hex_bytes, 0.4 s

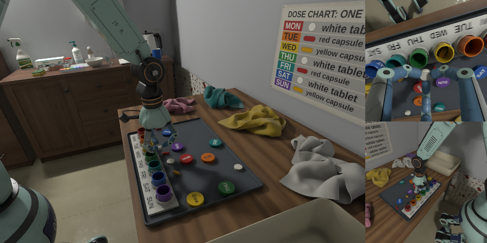R -99 383 538, 0 100 1, 43 -1 90, 19, tips 0 -19 132, 15 9 132, -15 8 132. Camera 1220, -3 48 88, 100 6 0

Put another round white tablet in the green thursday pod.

8B36CF850800800800F81800800800800800800800800800
